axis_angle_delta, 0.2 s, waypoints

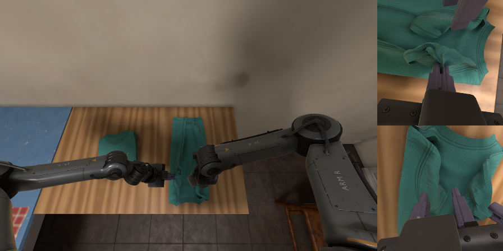R 271 -31 77, 0 14 -99, -42 90 13, 40. L 280 84 77, 0 -53 -85, -100 0 1, 3. Base. Head 0 66. Camera 220 0 816, 41 0 -91, 0 -100 0

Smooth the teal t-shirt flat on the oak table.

right position: 0.1 0.0 -2.3; rotation: -1.00 0.00 0.00 2.0
left position: 0.0 0.0 0.0; gripper: 0.2
base: 0.0 0.0 0.0
